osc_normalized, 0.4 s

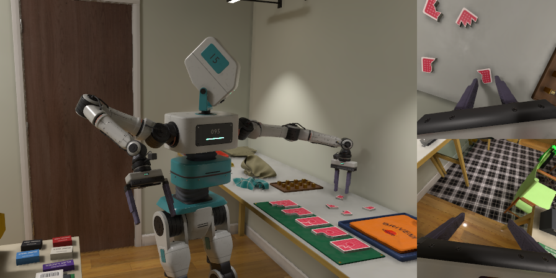R 383 -420 165, 57 0 -82, 0 -100 -1, 128. L 285 766 46, 1 -5 -100, -97 -24 0, 50. Base. Camera 1537 -1007 664, -81 56 -17, 57 82 2

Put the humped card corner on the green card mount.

[0.000, 0.000, 0.000, 0.000, 0.000, 0.000, -0.99, -0.001, -0.006, -0.130, -0.003, -0.002, -0.002, 0.27, 0.000, 0.000, 0.000]
